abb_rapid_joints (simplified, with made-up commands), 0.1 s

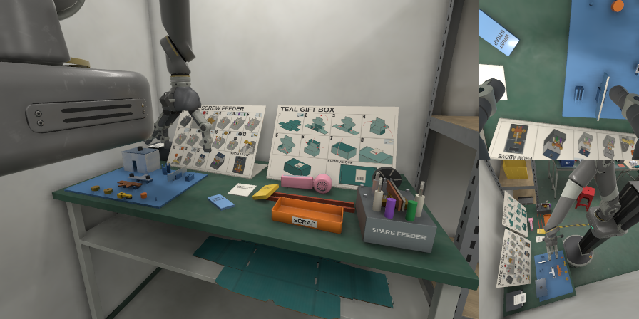R joints 1 36 22 115 -34 39 -67, 525 150 966, 0 0 -100, -7 100 0, 123, tips 0 -76 176, 30 122 160, 0 71 178, -30 125 157. Torso joints 870. Base. Camera -99 -325 1130, 87 40 -27, 42 -91 -1
MoveAbsJ [0.7,35.7,22.2,114.6,-33.7,39.2,-66.5], v10, fine, tool0;
g_MoveTo 123.1;
Set_thumb [0.0,-75.9,176.4];
Set_index [30.3,121.9,159.5];
Set_middle [0.0,70.6,178.4];
Set_ring [-30.3,124.6,156.7];
Set_torso [870.5];
Set_base [0.0,0.0,0.0];

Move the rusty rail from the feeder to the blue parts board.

MoveAbsJ [3.4,34.3,20.8,116.2,-34.9,39.4,-69.1], v300, fine, tool0;
g_MoveTo 117.0;
Set_thumb [0.0,-72.9,176.4];
Set_index [30.3,125.4,156.1];
Set_middle [0.0,66.6,178.4];
Set_ring [-30.3,124.0,157.3];
